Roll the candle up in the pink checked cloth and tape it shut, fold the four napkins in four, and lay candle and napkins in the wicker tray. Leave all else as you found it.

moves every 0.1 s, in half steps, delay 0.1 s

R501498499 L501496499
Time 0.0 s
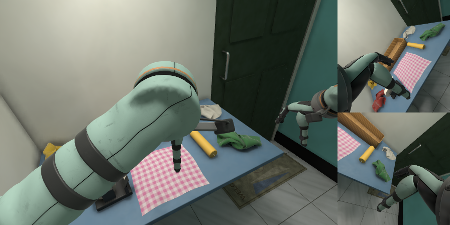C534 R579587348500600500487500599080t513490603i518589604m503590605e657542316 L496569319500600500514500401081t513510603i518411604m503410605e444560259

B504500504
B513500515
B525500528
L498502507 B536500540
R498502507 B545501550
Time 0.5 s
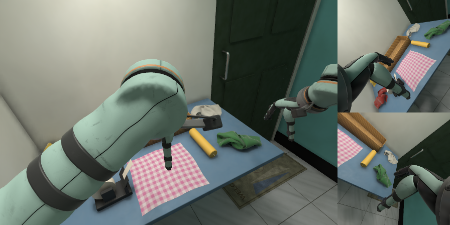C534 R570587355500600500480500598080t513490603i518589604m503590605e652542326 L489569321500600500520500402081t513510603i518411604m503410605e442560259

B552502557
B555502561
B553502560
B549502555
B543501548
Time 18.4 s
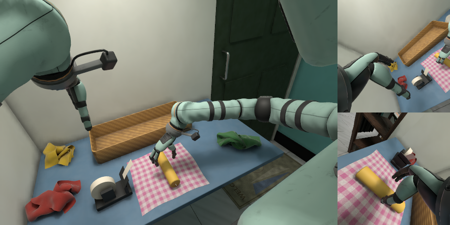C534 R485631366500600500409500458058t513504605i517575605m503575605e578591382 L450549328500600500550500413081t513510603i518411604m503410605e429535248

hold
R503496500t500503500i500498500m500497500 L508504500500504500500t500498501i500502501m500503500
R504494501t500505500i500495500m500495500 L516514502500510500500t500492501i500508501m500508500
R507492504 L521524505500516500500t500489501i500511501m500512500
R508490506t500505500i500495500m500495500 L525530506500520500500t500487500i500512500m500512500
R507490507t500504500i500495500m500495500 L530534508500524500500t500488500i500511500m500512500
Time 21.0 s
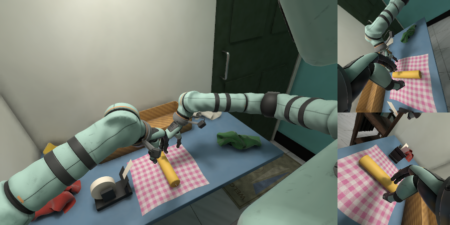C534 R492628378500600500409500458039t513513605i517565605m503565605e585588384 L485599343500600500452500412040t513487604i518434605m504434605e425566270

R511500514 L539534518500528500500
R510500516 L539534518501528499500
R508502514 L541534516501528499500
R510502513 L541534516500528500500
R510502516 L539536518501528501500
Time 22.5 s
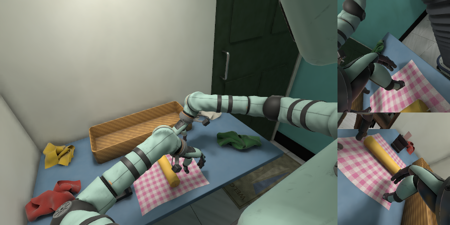C534 R498637391500600499409500458039t513513605i517565605m503565605e588593384 L512636357500600499410500457040t513487604i518434605m504434605e443596294

R501510501 L504514499
R501500499
L501498499
hold
hold
hold
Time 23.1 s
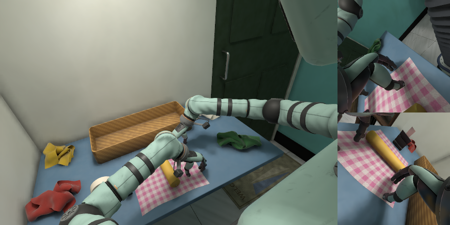C534 R499641392500600500409500458039t513513605i517565605m503565605e588594383 L513640358500600500409500458040t513487604i518434605m504434605e445599294

L500496497
L500494497
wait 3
R501500499 L501500499
R501502499 L501504499
R500504497 L500508497
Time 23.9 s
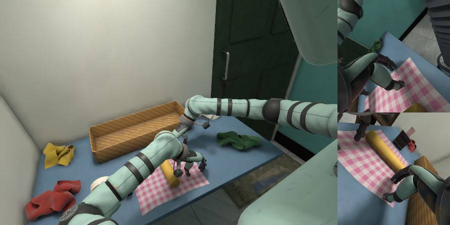C534 R499641392500600500409500458039t513513605i517565605m503565605e588595383 L513640358500600500409500458040t513487604i518434605m504434605e444599294

R500506497 L499510499
R501506499 L500510500499500501500
R501504499 L500506500
hold
hold
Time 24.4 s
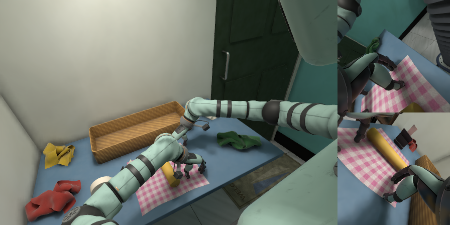C534 R499643392500600500409500458039t513513605i517565605m503565605e588596382 L512643358500600500409499458040t513487604i518434605m504434605e445601294

hold
R501498499 L500498497
R501500499 L501500499
R500500497 L501502499
R500500497
Lm500500501
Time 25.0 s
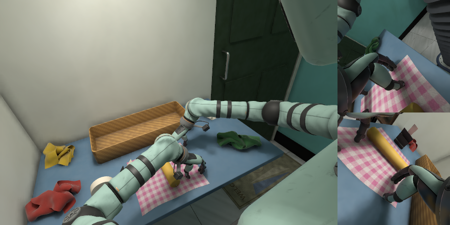C534 R499644392500600500409500458040t513513605i517565605m503565605e588596382 L512644358500600500409500458040t513487604i518435605m504434605e445601294

Rm500501500
R501500499
Rm501501500
Rt500503500i500497500m500498500 Lt500497500i500502500m500503500
R500500497t500505500i500495500m500495500 L497502497t500495500i500505500m500505500
R499500496 L496502496
R496500496t500505500i500495500m500495500 L496500496t500496500i500504500m500505500
R496500496t500505500i500494500m500495500 L494500497t500496500i500504500m500504500
R496500496i500494500m500495500 L494500497i500504500m500504500
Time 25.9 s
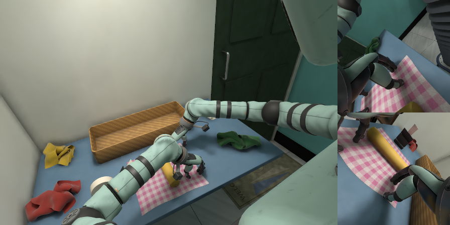C534 R498644391500600500409500458032t512516605i517561605m503561605e587596382 L512644358500600500409500458031t513483604i518439605m503439605e445601293

R496500496t500505500i500494500m500495500 L494500494t499497500i500504500m500504500
R497500497t500505500i500494500m500495500 L494500494t499497500i500504500m500504500
R497500497t500506500i500494500m500495500 L496500496t500497500i500504500m500504500
R497500497t500506500i500493500m500495500 L496500496t500497500i500504500m500504500
R497500497t500506500i500493500m500495500 L496500496t500496500i500504500m500504500
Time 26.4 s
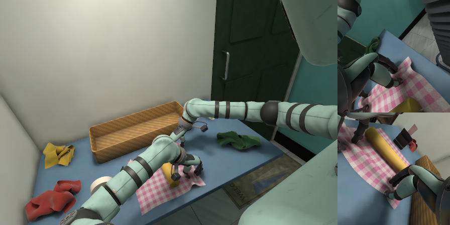C534 R497644391500600500409500458019t512521605i517553606m503553605e586596382 L510644357500600500409500458021t513479604i518444605m504445605e444601292

R497502497t500506500i500492499m500495500 L496500496i500504500m500504500
R497502497t500506500i500492499m500495500 L494500497t500496500i500504500m500504500
R497502497t500506500i500492499m500495500 L494500497t500496500i500504500m500504500
R497500497t500506500i500494499m500495500 L496500496i500504500m500504500
R499502496t500507500i500494499m500495500 Lt500496500i500504500m500504500
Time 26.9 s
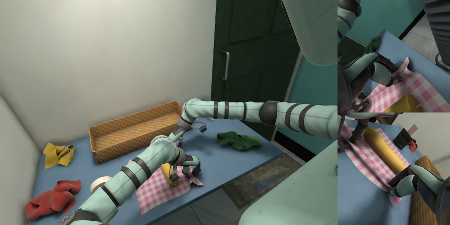C534 R495644390500600500409500458003t513529605i517544606m503546605e585596381 L509644356500600500409500458011t513473604i517450605m504451605e443600291

Rt500507500m500495500 Lt500496500i500504500m500504500
R500502497t500505499i500498500m500498500 Lt500496500i500504500m500504500
Rt501514495i499492497m500496498 Lt500496500i500504500m500505500
Rt502521491i498486494m501494496 Lt500496500i500504500m500505500
Rt503527488i498483492m501492495 Lt500495500i500504500m500505500
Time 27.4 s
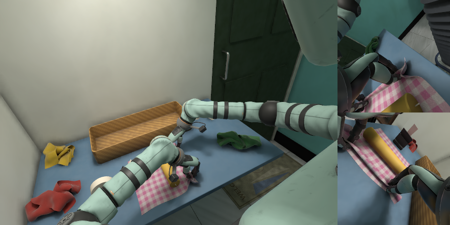C534 R495644390500600500409500458000t512531606i518542605m503541606e585596381 L509644356500600500409500458000t513469604i517456605m503457605e443600291

Rt503527489 Lt500494500i500505499m500505500
Rm500493496 L499502499t500496500m500502500
Lt501488496i499507497m500504498
Lt502480492i499512495m501507496
Rm502494497 Lt502474489i498516493m501509495
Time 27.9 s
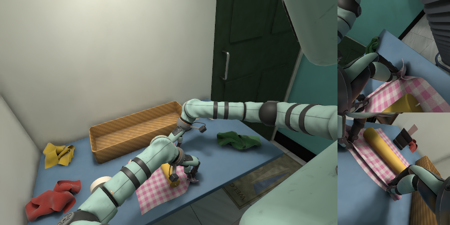C534 R495644390500600500409500458000t512532606i517542605m502540605e585596381 L509644356500600500409500458000t513469606i518458606m503460606e443600291

hold
Li495514493
hold
hold
hold
hold
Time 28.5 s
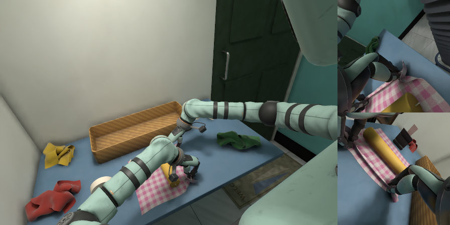C534 R495644390500600500409500458000t512532606i518542605m504540605e585596381 L509644356499600500409500458000t513468605i519459605m505460606e443600291

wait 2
R500496500 L500498497
R499492499501500499500 L499492499500498497500
R497484497 L497484497
R496476496503500497500 L496478493501500496500
R494474494503498494500 L496476493503500494500
R493476493503500494500 L493476493503500494500
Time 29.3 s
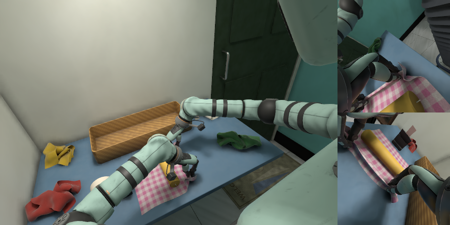C534 R494640389502600501409503458000t512532606i518542605m504540605e584594382 L508640356502600501409502458000t513468605i519459605m505460606e442599290

R490478493503500494500 L492478494503500494500
R489478494503500494500 L492478494503500494500
R487478493502500493500 L487480493504500493500
R486480491503500492500 L486482491503500492500
R485482490506500492500 L485482490503500492500
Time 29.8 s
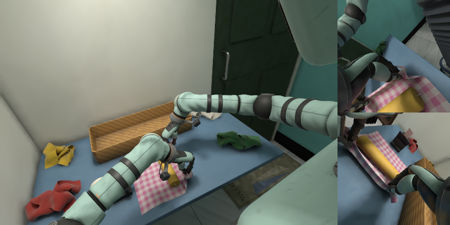C534 R491635388509600503410509458000t512532606i518542605m504540605e579589383 L505635355508600504410509458000t513468605i519459605m505460606e439598286

R483482491506500492500 L485484490504500490500
R483486491503500492500 L485486490503500492500
R483488488503500492500 L483488488503500492500
R483488488504500493500 L482490490504500493500
R485490490504500493500 L483492491503500494500
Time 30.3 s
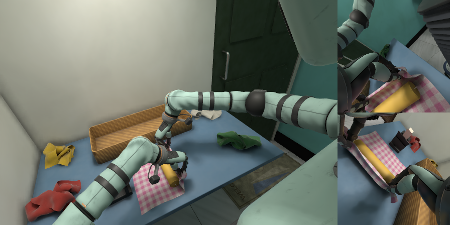C534 R486632385517598507411518459000t512532606i518542605m504540605e571584381 L500631352517598508411518458000t513468605i519459605m505460606e436598279

R487492493503500494500 L487492493503500494500
R490494493 L492494494501500496500
R496494496501500499500
L501498499
hold
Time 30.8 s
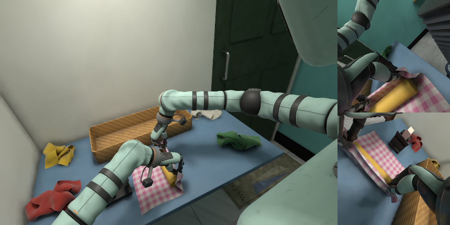C534 R483631384521597509412523459000t512532606i518542605m504540605e565581379 L497630351520597509412522459000t513468605i519459605m505460606e434598275

hold
hold
hold
hold
L504498499
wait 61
R499498499501500499500 L500496497501500499500
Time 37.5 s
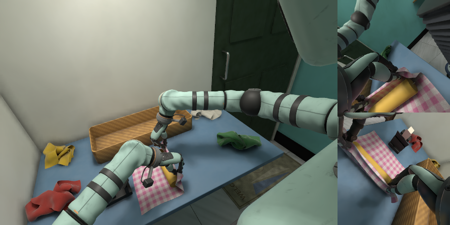C534 R483631384521597509412523459000t512532606i518542605m504540605e565581379 L497631351520597509412522459000t513468605i519459605m505460606e435598275

R494498494 L494496494501500496500
R490496493501500496500 L489498491501500496500
R486496491503500494500 L486498491503500494500
R485496490504500493500 L485498490504500493500
R485498490504500493500 L485500490504500493500
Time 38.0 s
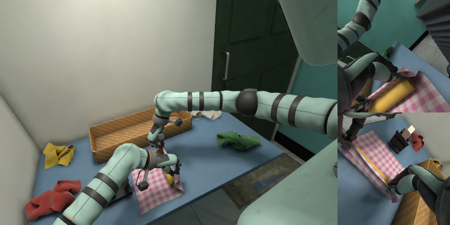C534 R480631383524596511413527460000t512532606i518542605m504540605e561580377 L494631350525596511413527459000t513468605i519459605m505460606e434599272

R485498490503500494500 L485498490503500494500
R486498491503500494500 L485500490502500493500
R486500491503500494500 L486500491502500493500
R485500490503500494500 L485502490503500494500
R486500491504500496500 L485502490503500494500
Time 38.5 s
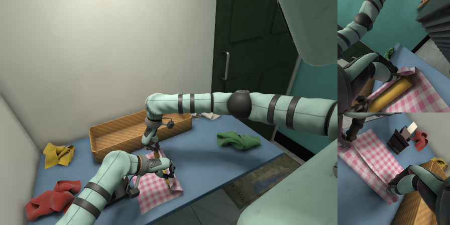C534 R475632381531594513415533460000t512532606i518542605m504540605e552578371 L490631347531594514415534460000t513468605i519459605m505460606e434600266

R487502493504500496500 L487502493501500496500
R492502494 L492502494
R497500494501498499500 L494500494501500499500
R499496496
R501496499501500499500 L501498499
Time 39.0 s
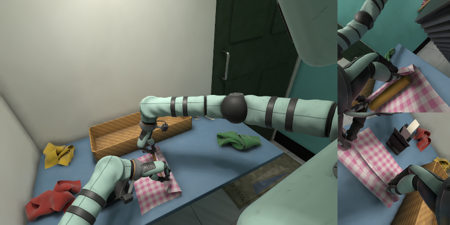C534 R471633379534593515416537460000t512532606i518542605m504540605e546577365 L486632346534593516416537461000t513468605i519459605m505460606e434602262

hold
hold
hold
hold
hold
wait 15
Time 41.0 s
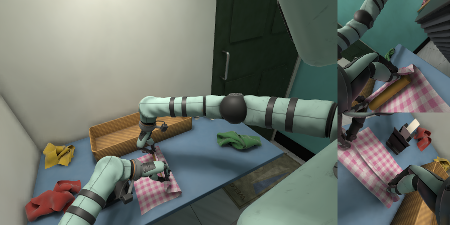C534 R471633379534593516416538461000t512532606i518542605m504540605e545576364 L486632346534593516416537461000t513468605i519459605m505460606e434602262

hold
hold
hold
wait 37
R503498497500502503500 L501500499499496501500
R501502496 L500502497497492503500
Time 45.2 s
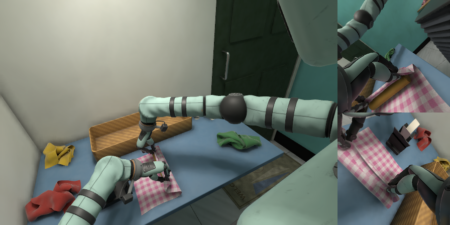C534 R471633379534593516416538461000t512532606i518542605m504540605e545576364 L486632346534593516416537461000t513468605i519459605m505460606e434602262

R500504497499504504500 L499504496499490504500
R497506497497506506500 L499508496498486507500
R499508496497506506500 L499510496496484507500
R499508496498506507500 L499510496496486507500
R500506497499504504500 L499510496497488506500
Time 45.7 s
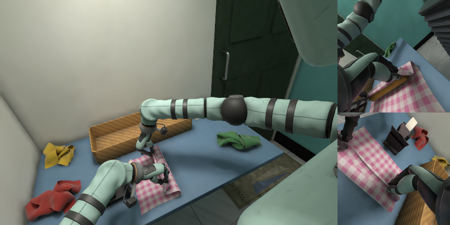C534 R470635378531594512413533464000t512532606i518542605m504540605e546578364 L485635345527595517420532450000t512468606i519459605m505460606e433601259

R500506500499504504500 L500510497497492503500
hold
L503508500499498501500
R506496500500500500500
hold
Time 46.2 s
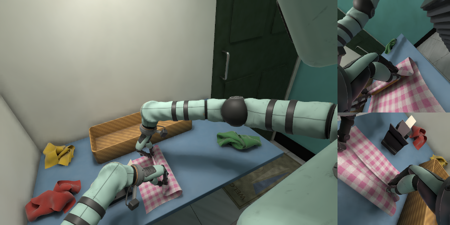C534 R469637378529595511411531466000t512532606i518542605m504540605e546579365 L484636345524596516422529445000t512468606i519459605m505460606e433600258

R504496499
hold
hold
hold
R503496497
R501496499500500503500t502520492i499489495m500497498 L501498499500500503500t502481492i498509496m499505497
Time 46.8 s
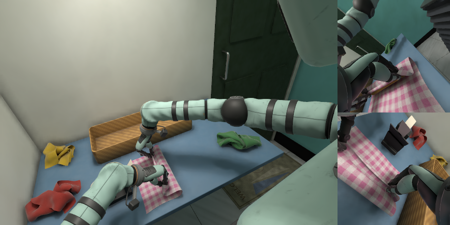C534 R469637378529595511411531466000t512532606i518542605m504540605e546579365 L484636345524596517422529445000t512468606i519459605m505460606e433600257

R500496497499500504500t501505497i500504501m500507500 L499498496499498504500t501495497i499497500m499495499
R499496496497502506500t500493499i500512500m500512500 L497498494497496503500t500507499i499486501m499490499
R497496494497502506500t500489499i499515500m500513500 L496498496497496503500t500510499i500487500m499485500
R499496496498502507500t500487500i499515499m500512500 L496498499497498506500t501512500i499484499m499485500
R499496496t500493500i500507499m500507500 L497496497499498504500t500507500i499491499m499491500
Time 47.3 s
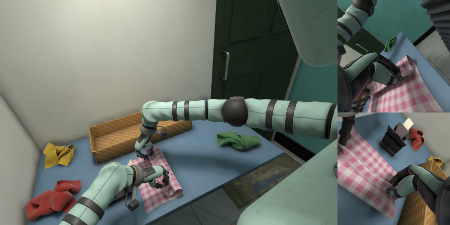C534 R467636377525596509410527467014t513526604i518554606m504552605e547580365 L483637344521597515422526443013t512474604i518449605m504449605e432599257

R501496496499500504500i500501499m500503500 L500496497499498501500i499493500m500497500
Ri500498500
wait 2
Lt500499500i500500501
L503496500
Li501501500
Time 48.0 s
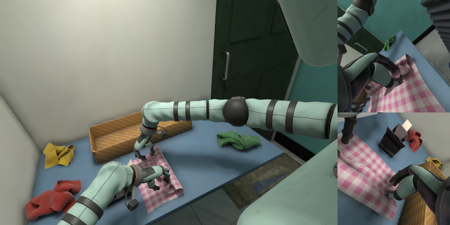C534 R467636377523597508409524467022t513522604i518557605m504557605e548581366 L482636344520597514423524442024t513478604i517441605m504443605e432598257

Li501501500
R506496497 L503496500i501502500
hold
Li500501500
hold
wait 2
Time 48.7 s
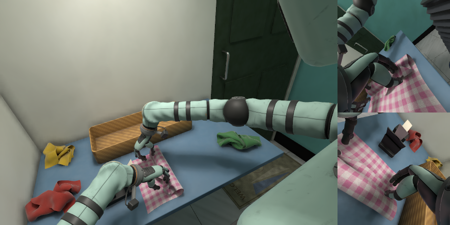C534 R467636377523597508409524467022t513522604i518557605m504557605e548581366 L482636344520597514423524442022t513478604i518443605m504443605e432598257

R501498499499502501500 L499498499497498503500
R497500497499504504500 L496500496497494506500
R493500493497504508500 L493502493496492507500
R492500491497504511500 L492500491494490508500
R492498491496506513500 L490498490493488510500
R490496493496506513500 L490498490490486510500
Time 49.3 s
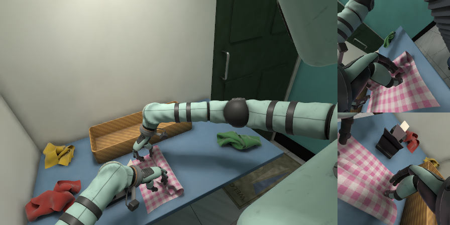C534 R465637376518598506407519469022t513522604i518557605m504557605e549582366 L480637343514598512425519436022t513478604i518443605m504443605e430596256

R490494496498506513500 L489494491490486510500
R490490493497506514500 L489488491490488510500
R492486494496508513500 L493486490490488510500
R492484494497506511500 L493486490493488507500
R493484496497506511500 L493484490494490506500
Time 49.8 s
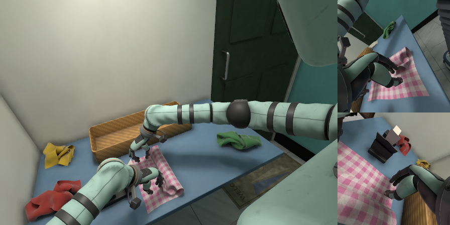C534 R461636374506600501403506475022t513522604i518557605m504557605e552584368 L476636340504600504433505426022t513478604i518443605m504443605e428590256

R494482497497506511500e510498507 L496484490496492504500
R497482497497504511500e508496509 L497482491497494503500
R497482497498504510500 L497482491497494503500
R499486499500504508500 L500484494499496501500
R501490499498504507500 L501488496500498500500
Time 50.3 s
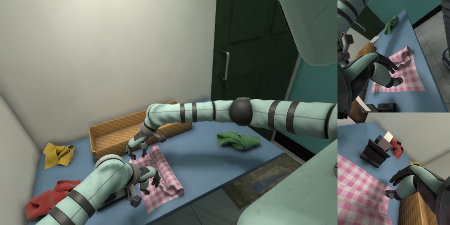C534 R458632373496600499402496480022t513522604i518557605m504557605e554584371 L474632337500600500439500421022t513478604i518443605m504443605e427585254

R504492499 L503492497500498500500
L501496499
hold
hold
R503500497501498499500t500497500i500503500m500503500 L501500499500504500500t500503500i500497500m500497500
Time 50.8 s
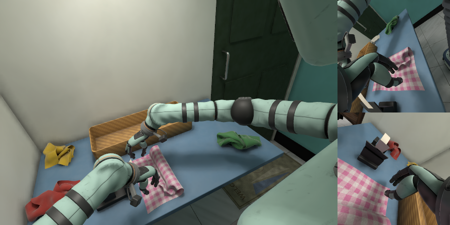C534 R458631373493600499402493481022t513522604i518557605m504557605e556584372 L474631337500600500440500420022t513478604i518443605m504443605e426584254

R501506496501494499500 L501506499500508500500
R501510496500492497500 L500512500500510500500
R501514496500492497500 L497514500500512500500
R500516497501492496500 L497516500500512500500
R501516496501492496500 L500516500500512500500
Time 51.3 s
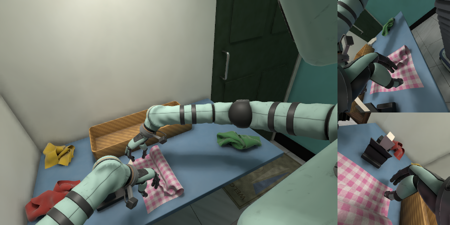C534 R457634373496600499403496475028t512519604i518559605m504560605e553585369 L473634337501600500433500426028t512481604i518440605m504440605e427586254

R501516496500494497500 L499516499500510503500
R503516494500496497500 L499518499500508503500
R503516497503496497500 L500518500500504500500
R503516497 L500518500500502500500
R503516497501498499500 L500516500500502500500e507520502
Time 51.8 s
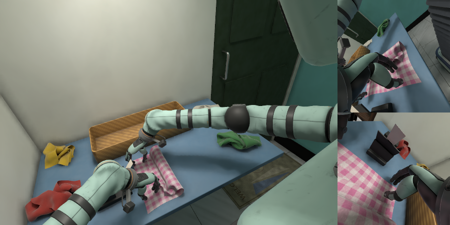C534 R457640372499600500405499470028t512519604i518559605m504560605e550587365 L472640337500600500428500431028t512481604i518440605m504440605e428589255

R503516497 L503514500500502500500
R503510497 L503512500
R504504499 L501508499
R504500499
hold
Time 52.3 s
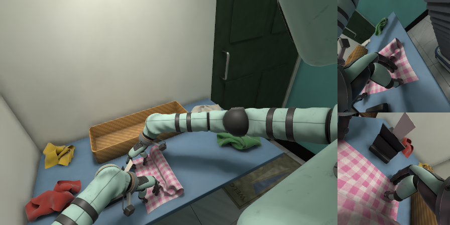C534 R457644372500600500405500470028t512519604i518560605m504560605e548588363 L472644337500600500427500432028t512481604i518440605m504440605e429593255

hold
R504498499t500503500i500497500m500498500 L504500501t500497500i500503500m500502500
R507498499t500505500i500495500m500496500 L506500503t500495500i500505500m500505500
R510498499m500496500 L506498503i500505500
R510498502t500505500i500495500m500496500 L506500503t500495500i500505500m500505500
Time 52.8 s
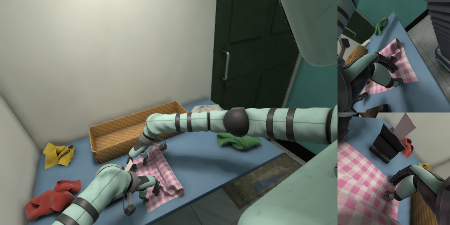C534 R457644372500600500405500470023t512521604i518557605m504557605e548588363 L472644338500600500427500432022t512478604i518443605m504443605e429593255

R510498502i500495500m500496500 L506500503t500496500i500506500m500505500
R508498500t500504500i500495500m500496500 L506500503t500496500i500505500m500505500
R508498500t500504500i500495500m500496500 L506500503t500496500i500506500m500505500
R508498500t500504500i500495500m500495500 L506500503t500496500i500506500m500505500
R508498500t500504500i500495500 L506500503t500496500i500506500m500505500
